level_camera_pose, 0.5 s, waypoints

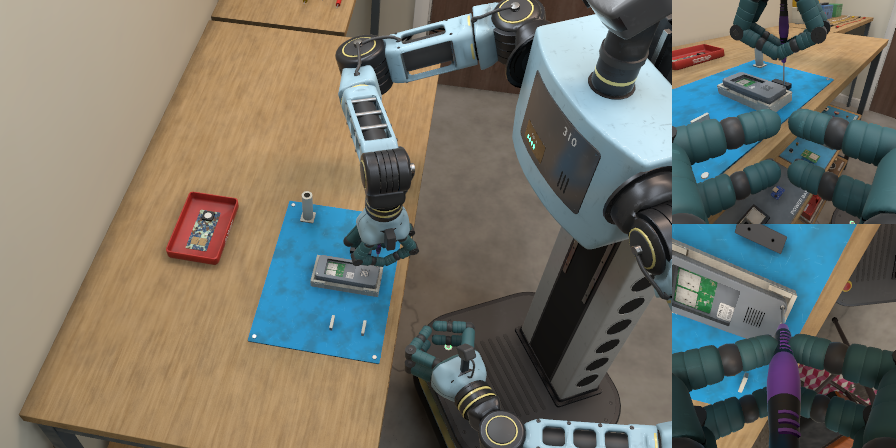R 80 1059 754, 2 100 -2, 98 -2 22, 3, tips 18 -10 107, 19 9 107, -19 5 109, -19 -4 109. L 148 1059 615, -42 12 90, 91 0 42, 3, tips 19 10 109, 19 -10 109, -19 -10 109, -19 10 109. Base. Camera 1135, 0 79 62, 100 0 0
R520765438502600498598498522003t500500500i500500500m500500500r500500500 L537765404458512590591500542003t500500500i500500500m500500500r500500500 B500500500

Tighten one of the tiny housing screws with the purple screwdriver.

R516765439499600497576499435000t499510493i509485486m500482484r500518483 Lt500500499r500499500
